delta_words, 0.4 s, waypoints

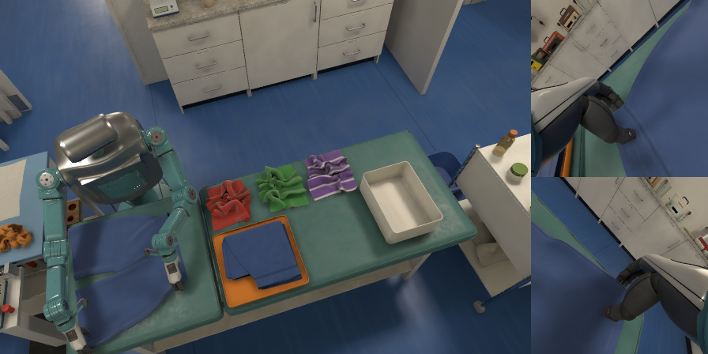R -817 1539 228, 0 100 0, 40 0 -92, 50, tips 15 12 124, 21 77 125, 5 77 126. L -485 1539 474, 0 100 1, -36 -1 93, 48, tips 14 -13 124, 21 -76 125, 4 -76 125. Base. Camera 2253, -6 84 54, 100 7 0

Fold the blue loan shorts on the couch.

R down 2 near 1 tipaway 0 close 25t501521497i500487498m500493498 L right 1 down 2 near 1 tipaway 0 close 39t502474495i499517497m500509498 B500500500
